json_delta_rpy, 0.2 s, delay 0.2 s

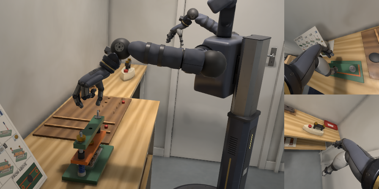R 539 -324 279, 0 0 -100, 100 1 0, 96, tips 15 -12 123, 21 106 124, 4 106 125, -13 107 122, -28 104 102. L 182 731 223, 0 1 -100, -49 -87 -1, 44, tips 15 -17 124, 24 -76 126, 6 -77 126, -10 -41 66, -22 -39 60. Base. Camera -587 1397 621, 59 -74 -33, -77 -64 6

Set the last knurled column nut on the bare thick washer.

{"left": {"position": {"x": 29.1, "y": -35.1, "z": -20.2}, "rotation": {"roll": 0.4, "pitch": 0.2, "yaw": -4.2}}}
